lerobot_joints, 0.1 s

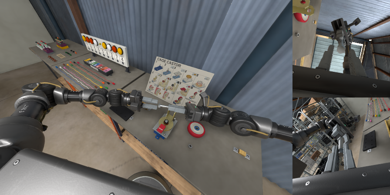R joints 76 47 -104 120 10 18 -81, 440 -28 225, 0 100 -1, 87 0 -50, 11. L joints 71 51 -96 120 4 21 -23, 441 49 225, 0 -100 0, 0 0 100, 34. Torso joints 739. Base. Camera 129 19 596, 68 16 -72, 23 -97 0
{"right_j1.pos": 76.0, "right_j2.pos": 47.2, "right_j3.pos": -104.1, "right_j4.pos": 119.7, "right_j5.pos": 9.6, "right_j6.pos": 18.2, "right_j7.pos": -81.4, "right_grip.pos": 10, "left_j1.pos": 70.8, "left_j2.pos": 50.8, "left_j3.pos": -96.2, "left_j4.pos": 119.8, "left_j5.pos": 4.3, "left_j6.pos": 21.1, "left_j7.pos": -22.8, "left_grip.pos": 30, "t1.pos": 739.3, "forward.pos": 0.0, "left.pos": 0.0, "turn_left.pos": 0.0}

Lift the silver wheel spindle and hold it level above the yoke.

{"right_j1.pos": 75.9, "right_j2.pos": 47.2, "right_j3.pos": -104.1, "right_j4.pos": 119.7, "right_j5.pos": 9.7, "right_j6.pos": 18.2, "right_j7.pos": -81.4, "right_grip.pos": 8, "left_j1.pos": 71.2, "left_j2.pos": 49.1, "left_j3.pos": -97.4, "left_j4.pos": 119.7, "left_j5.pos": 5.7, "left_j6.pos": 19.7, "left_j7.pos": -22.9, "left_grip.pos": 30, "t1.pos": 739.6, "forward.pos": 0.0, "left.pos": 0.0, "turn_left.pos": 0.0}
